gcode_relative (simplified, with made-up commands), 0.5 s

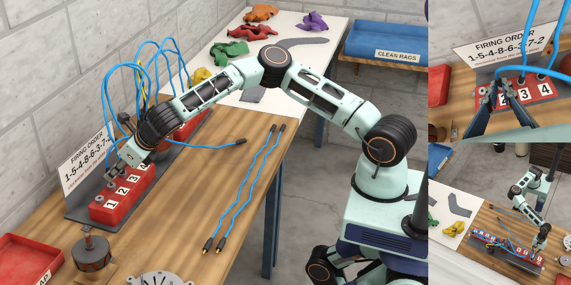R 716 239 118, 65 -2 -76, 0 -100 3, 14. Base. Camera 52 1094 924, 32 -76 -56, -93 -38 -2

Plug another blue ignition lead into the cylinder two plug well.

G91 G1 X-1.6 Y-1.1 Z-23.9 A0.1 B1.4 C-0.1 S7.7
